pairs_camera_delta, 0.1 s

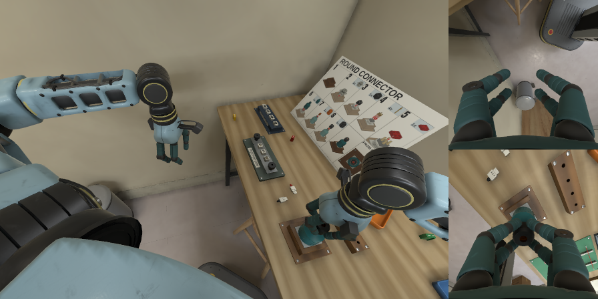R 234 182 412, -1 65 76, 95 25 -20, 6, tips 19 -10 130, 19 13 130, -19 14 130, -19 -13 130. L -144 9 520, 0 64 77, -17 75 -63, 40, tips 18 28 131, 19 -28 131, -19 -28 131, -19 28 131. Base. Camera 1355, 0 -64 -77

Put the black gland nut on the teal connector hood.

R: position x=+0 y=+1 z=+1 rotation rx=-0.1 ry=-0.3 rz=-0.4 grip=-6 thumb thumb_x=-1 thumb_y=+8 thumb_z=-4 index index_x=+0 index_y=-14 index_z=-6 middle middle_x=+0 middle_y=-15 middle_z=-7 ring ring_x=+0 ring_y=+15 ring_z=-7 | L: position x=+0 y=+0 z=+0 grip=-1 thumb thumb_x=+0 thumb_y=+0 thumb_z=+0 index index_x=+0 index_y=+0 index_z=+0 ring ring_x=+0 ring_y=+0 ring_z=+0 | base forward=+0 left=+0 turn_left=+0.0
